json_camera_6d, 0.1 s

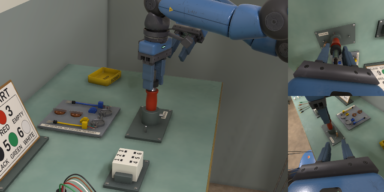R 98 -128 1376, -48 82 -32, -81 -28 52, 36. L 26 -38 1244, -5 91 40, -56 31 -77, 42. Base. Camera 593, 5 -92 -40
{"right": {"position": [0.098, -0.128, 1.376], "rotation": [-0.333, -0.509, -0.794, -0.810, -0.276, 0.517], "gripper": 0.036}, "left": {"position": [0.026, -0.038, 1.244], "rotation": [0.828, 0.262, -0.495, -0.558, 0.308, -0.771], "gripper": 0.042}, "base": [0.000, 0.000, 0.000]}

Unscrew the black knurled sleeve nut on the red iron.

{"right": {"position": [0.098, -0.128, 1.376], "rotation": [-0.334, -0.508, -0.794, -0.810, -0.275, 0.517], "gripper": 0.036}, "left": {"position": [0.025, -0.039, 1.244], "rotation": [0.500, 0.370, -0.783, -0.865, 0.163, -0.475], "gripper": 0.042}, "base": [0.000, 0.000, 0.000]}
